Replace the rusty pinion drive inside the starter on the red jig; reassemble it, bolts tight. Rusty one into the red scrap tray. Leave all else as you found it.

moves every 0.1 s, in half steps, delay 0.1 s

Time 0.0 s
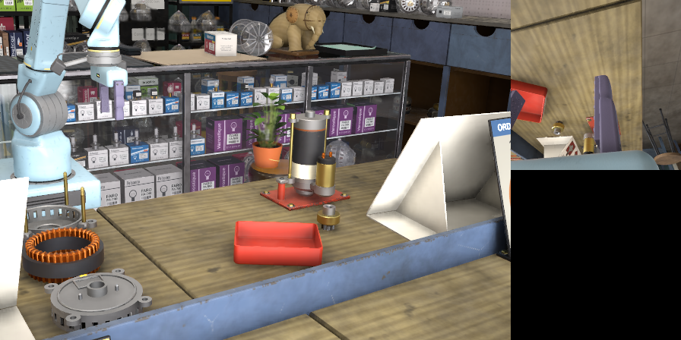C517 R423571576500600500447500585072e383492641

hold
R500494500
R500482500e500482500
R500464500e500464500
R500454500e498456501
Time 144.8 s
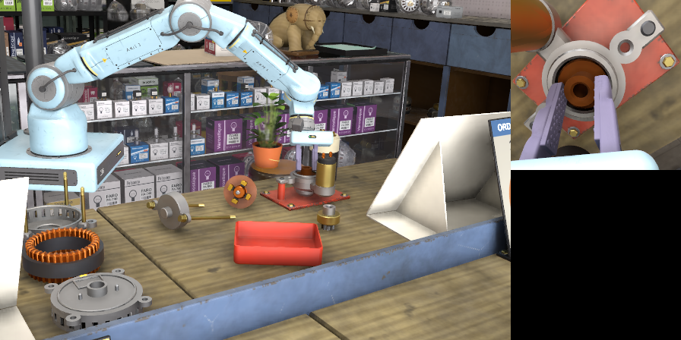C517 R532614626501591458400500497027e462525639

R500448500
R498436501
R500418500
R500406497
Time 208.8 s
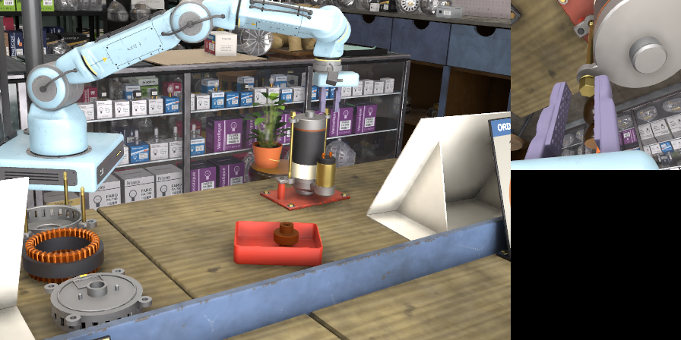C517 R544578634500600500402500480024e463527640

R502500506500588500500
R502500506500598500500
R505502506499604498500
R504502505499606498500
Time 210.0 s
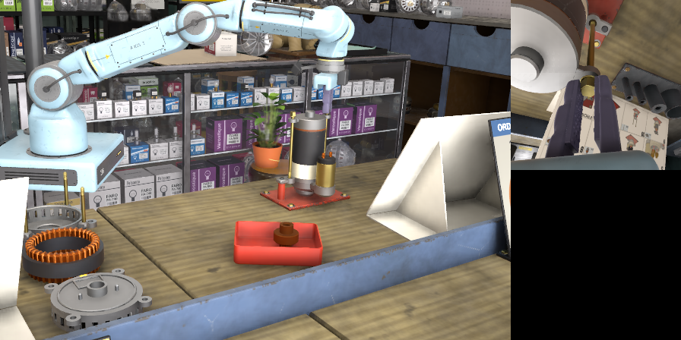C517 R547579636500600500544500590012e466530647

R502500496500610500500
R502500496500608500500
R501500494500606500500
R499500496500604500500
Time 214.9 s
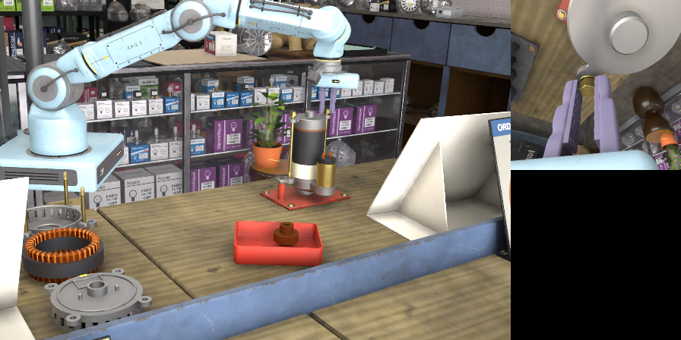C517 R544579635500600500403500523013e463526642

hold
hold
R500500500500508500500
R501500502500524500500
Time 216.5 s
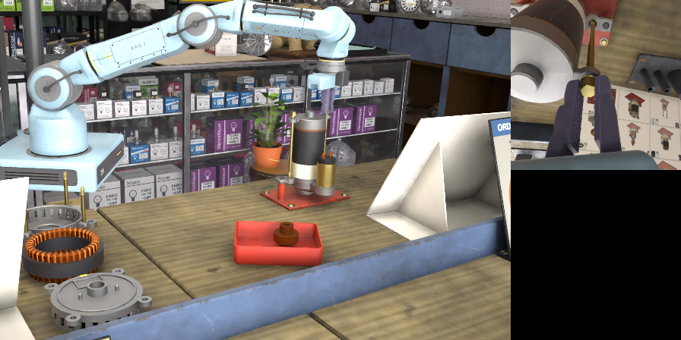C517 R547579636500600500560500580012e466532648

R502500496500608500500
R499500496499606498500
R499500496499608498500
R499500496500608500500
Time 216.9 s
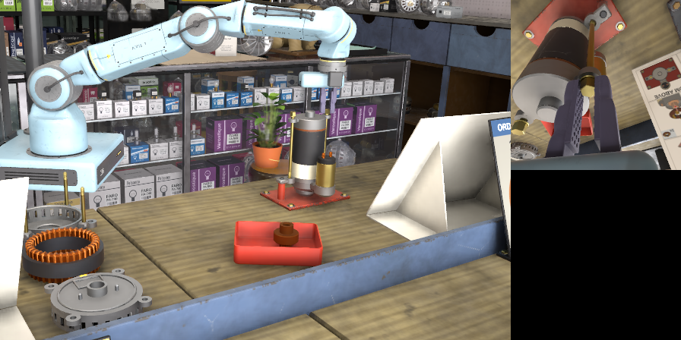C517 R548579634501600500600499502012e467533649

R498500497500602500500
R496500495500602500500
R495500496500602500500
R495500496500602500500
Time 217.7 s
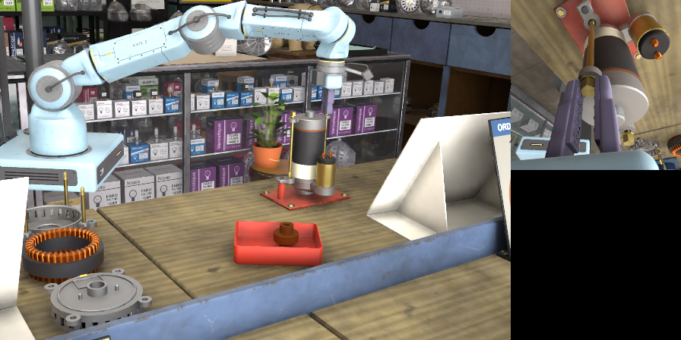C517 R546579633500600500528500404012e468534652

hold
R500500497500500500512
R502500493500496500500
R504500492500482500500
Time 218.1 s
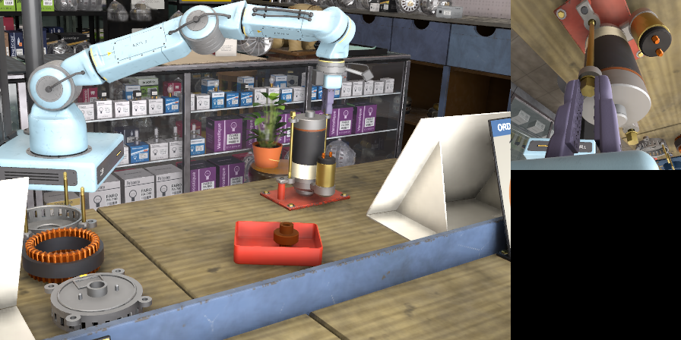C517 R546579633500600500525500403012e468534652

R505500496500464500500
R506500501500436500500
R506500505500412500500
R506502505500402500500
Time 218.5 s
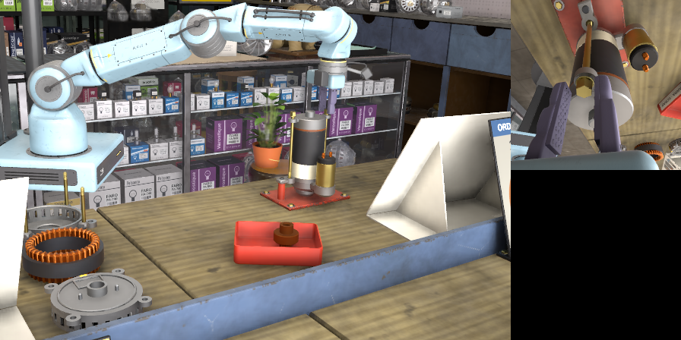C517 R548579632500600500559500419024e468536650

R506500508500398500500
R505500509501398502500
R503500510501396502500
R500502510500394500500
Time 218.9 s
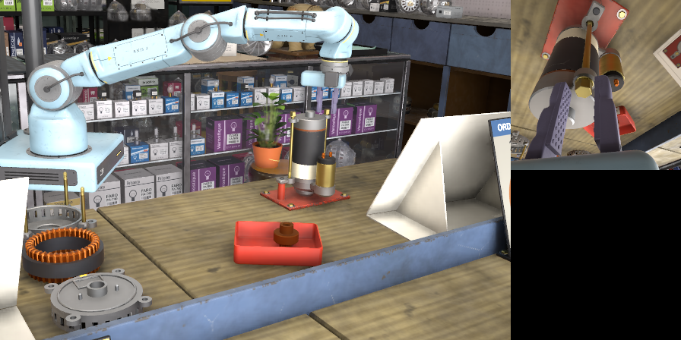C517 R549579634500600500598500482024e469538648

R499500511500392500500
R496498511500394500500
R496500508500394500500
R492498509500392500500
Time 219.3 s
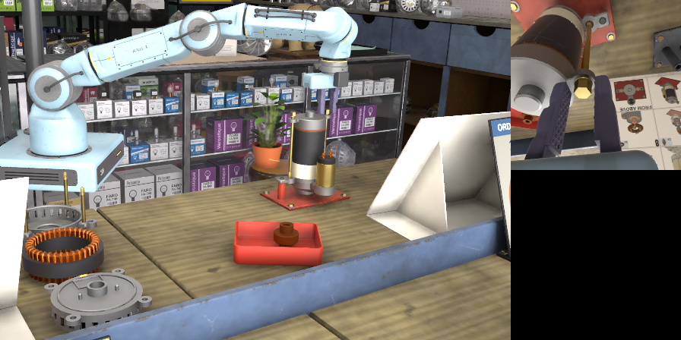C517 R548579636500600500581500559024e468536648

R492500506498392501500
R491500505498390501500
R490500503501390502500
R490498500501394502500
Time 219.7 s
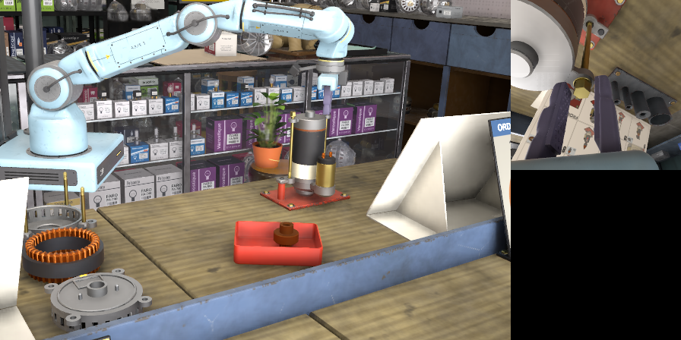C517 R546579638500600500512500599024e466531648

R490500497500394500500
R490500497500396500500
R492500493500394500500
R494500492500394500500
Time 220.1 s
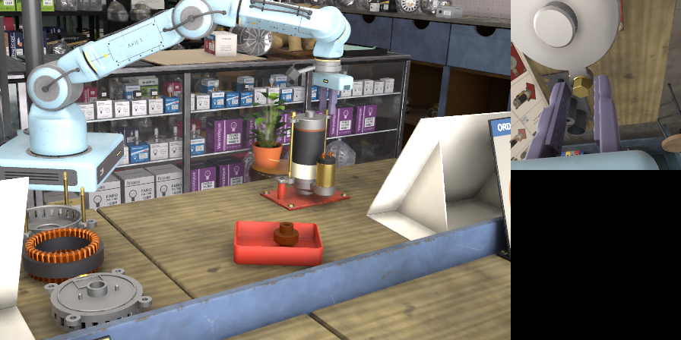C517 R544579637500600500437500578024e464526646

R497500492500408500500
R502500493500438500500
R506500495500464500500
R505500496501484502500
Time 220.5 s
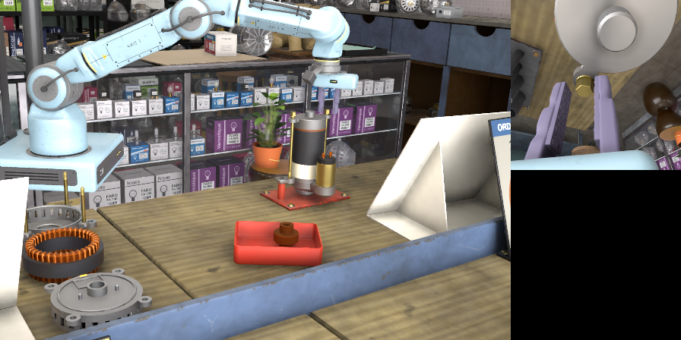C517 R544579635500600499406500533024e463525643

hold
hold
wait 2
R500502500500500500476
hold
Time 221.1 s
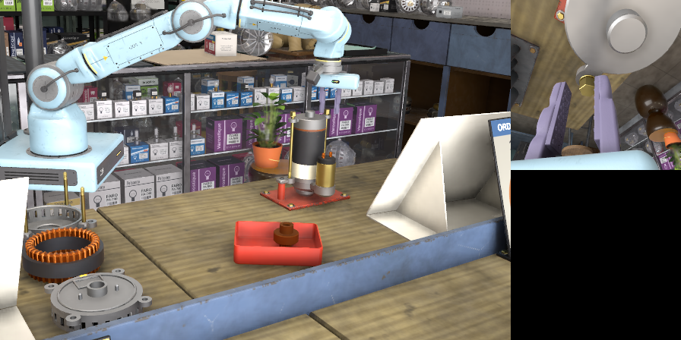C517 R544579635499600500403500526024e464527642

R500500500
hold
hold
hold
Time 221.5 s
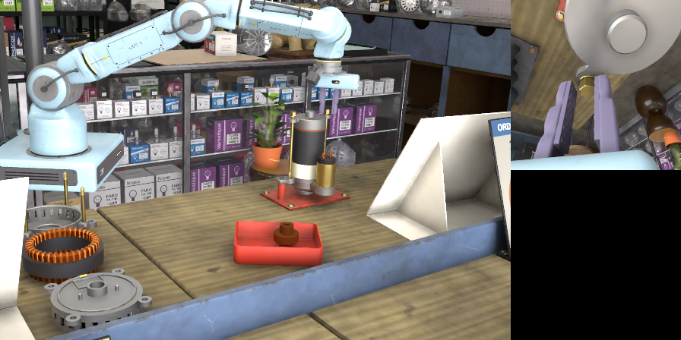C517 R544579635499600500403500526013e464527642

hold
hold
R500500500500504500500
R500500500499516498500
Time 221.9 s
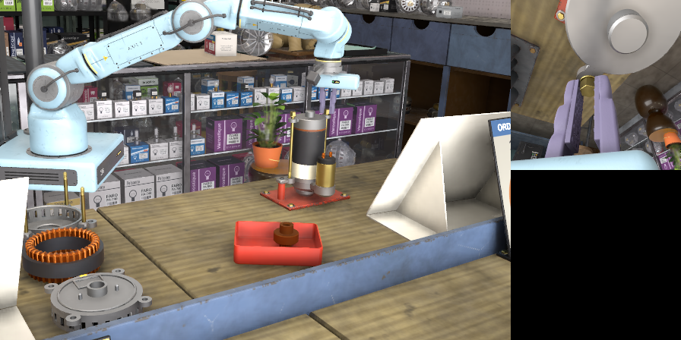C517 R545579635499600500403499526012e464527642

R500500503499534498500
R501500504500564500500
R502500503500590500500
R502500503500602500500
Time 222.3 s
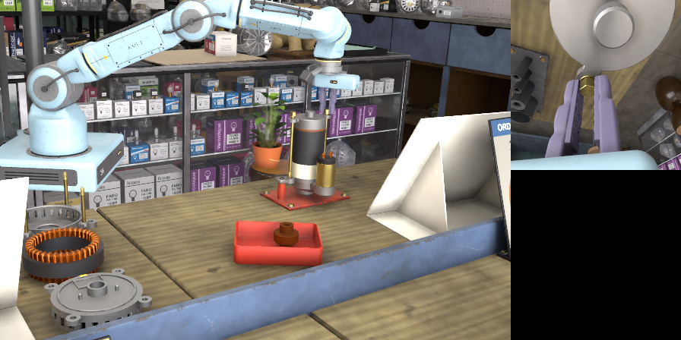C517 R545579635500600500414500551012e464527643

R502500503500606500500
R504500502499608498500
R504500502499608498500
R503500500500606500500
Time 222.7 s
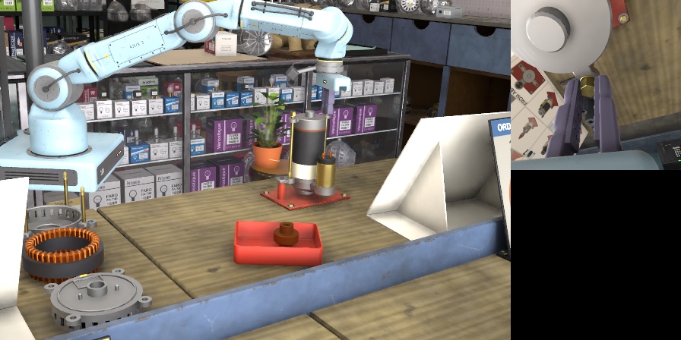C517 R546579636500600500476500597012e465528646

R503500500500606500500
R502500499500606500500
R502500499500606500500
R500500497500606500500
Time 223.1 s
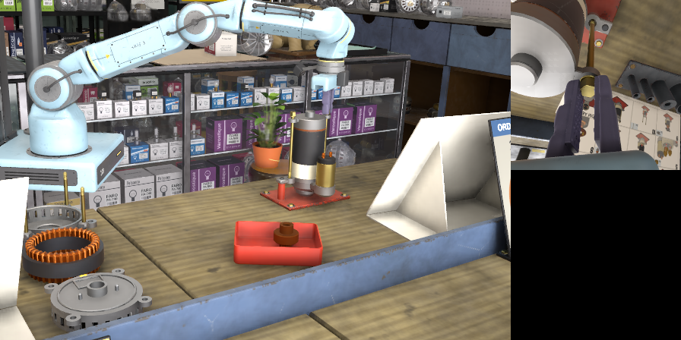C517 R547579636501600500544500590012e466531648

R500500497500606500500
R500500497500608500500
R499500496500608500500
R498500497500606500500
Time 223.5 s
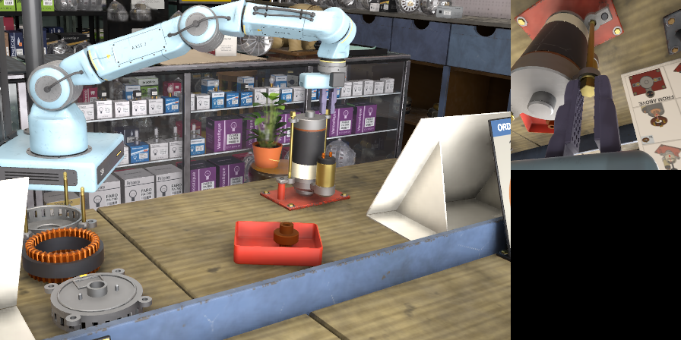C517 R548579635500600500598500521012e467533649

R498500497500606500500
R498500497500608500500
R496500498500606500500
R496500498499606498500
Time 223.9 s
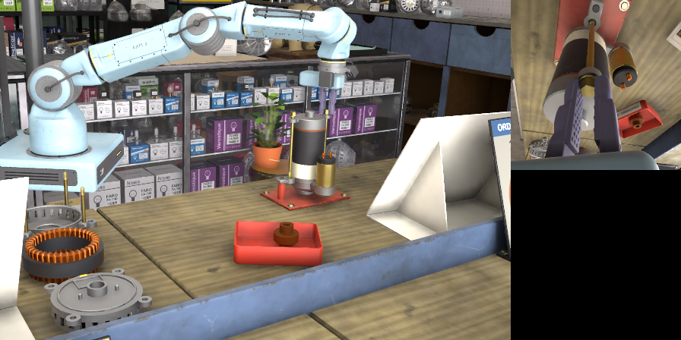C517 R547579634500600500583500444012e468535650

R494500499499604498500
R494500499499596498500
R496498501500572500500
R498498501500542500500
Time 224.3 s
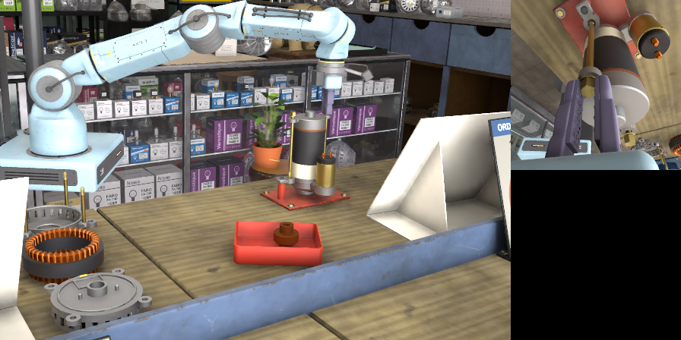C517 R546579633500600500521500402012e467533653

R498498501500518500500
hold
hold
R500498497500500500512
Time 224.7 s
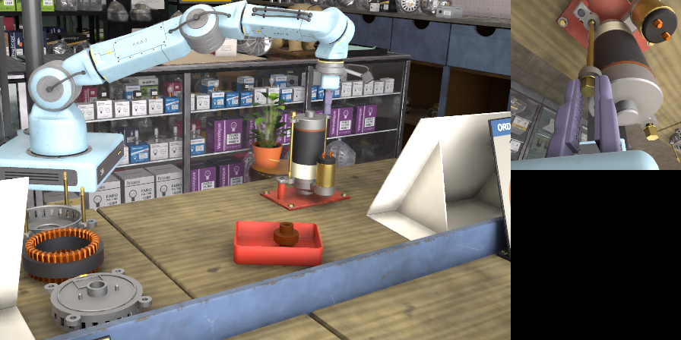C517 R546579633500600500501500400012e467533654

R501498494500498500500
R502500493500484500500
R504502495500464500500
R506502498500436500500
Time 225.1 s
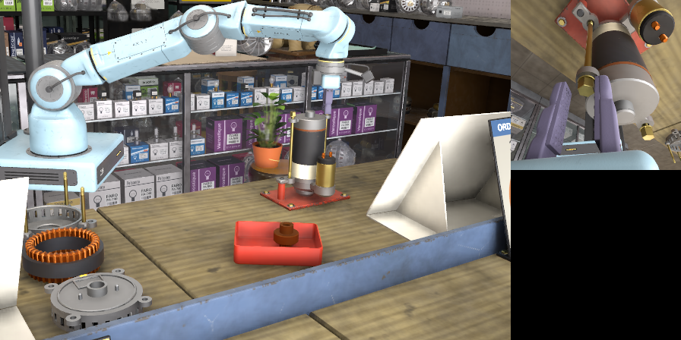C517 R546579632500600500506500400024e468534653

R507500502500412500500
R509500505501402502500
R508500507501398502500
R508502507500396500500
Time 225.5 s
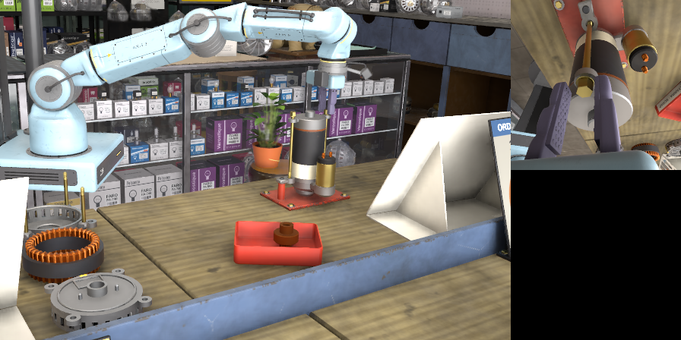C517 R548579633500600500561500421024e469536649

R503500510500400500500
R502500509501398502500
R502500509501396502500
R500502510500394500500
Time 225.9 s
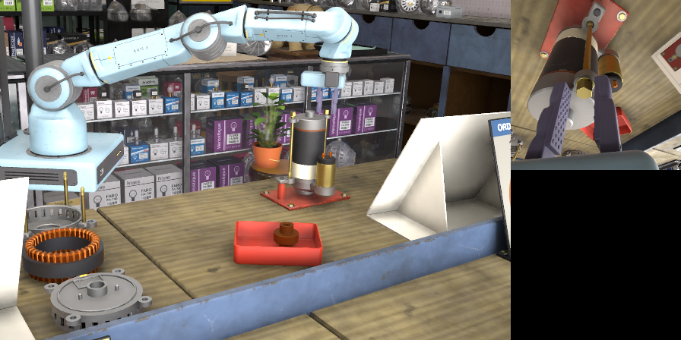C517 R549579634500600500599500486024e469538648

R496500511500392500500
R495498509500396500500
R493498508500394500500
R493500508500394500500
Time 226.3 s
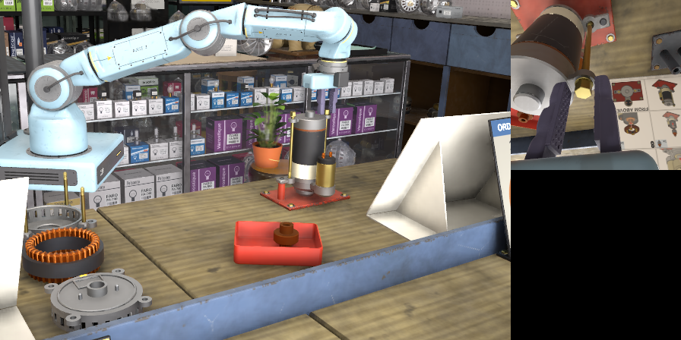C517 R548579636500600500585500553024e468535648

R491500505500396500500
R490502503498394501500
R488498501500392500500
R490500497500394500500
